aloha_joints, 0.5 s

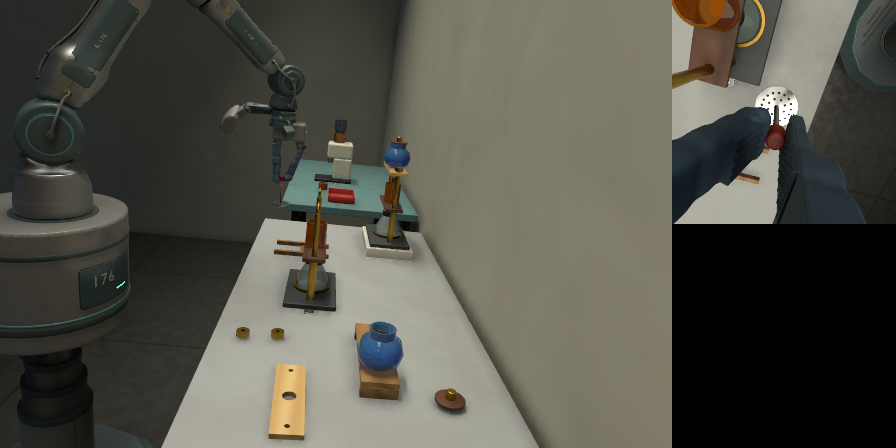R joints -46 25 106 0 50 -62, 393 372 277, 0 0 -100, -95 -30 0, 12. Torso joints 179. Base. Camera 886 -836 557, -25 92 -29, 95 29 10
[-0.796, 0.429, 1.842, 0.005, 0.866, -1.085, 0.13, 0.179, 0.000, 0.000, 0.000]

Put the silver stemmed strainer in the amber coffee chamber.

[-0.622, 0.465, 1.703, -0.004, 0.975, -1.252, 0.07, 0.179, 0.000, 0.000, 0.000]
